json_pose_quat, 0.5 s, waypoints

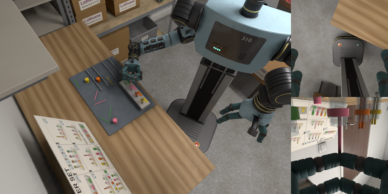R 309 -368 126, 91 42 0, -42 91 1, 0, tips 19 -5 109, 19 6 109, -19 5 108, -19 -5 108. L 434 127 370, 0 0 -100, 0 -100 0, 112, tips 19 66 131, 19 -66 131, -19 -66 131, -19 66 131. Base. Camera 830 -38 965, -48 -22 -85, -48 88 4
{"right": {"position": [0.309, -0.368, 0.126], "rotation": [0.689, -0.148, 0.692, 0.156], "gripper": 0.000, "thumb": [0.019, -0.005, 0.109], "index": [0.019, 0.006, 0.109], "middle": [-0.019, 0.005, 0.108], "ring": [-0.019, -0.005, 0.108]}, "left": {"position": [0.434, 0.127, 0.370], "rotation": [0.000, -1.000, 0.000, 0.001], "gripper": 0.112, "thumb": [0.019, 0.066, 0.131], "index": [0.019, -0.066, 0.131], "middle": [-0.019, -0.066, 0.131], "ring": [-0.019, 0.066, 0.131]}, "base": [0.000, 0.000, 0.000]}

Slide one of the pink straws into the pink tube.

{"right": {"position": [0.309, -0.368, 0.110], "rotation": [0.689, -0.148, 0.693, 0.156], "thumb": [0.019, 0.006, 0.099], "index": [0.019, -0.011, 0.093], "middle": [-0.019, -0.010, 0.094], "ring": [-0.019, 0.010, 0.094]}, "left": {"position": [0.433, 0.127, 0.371]}}
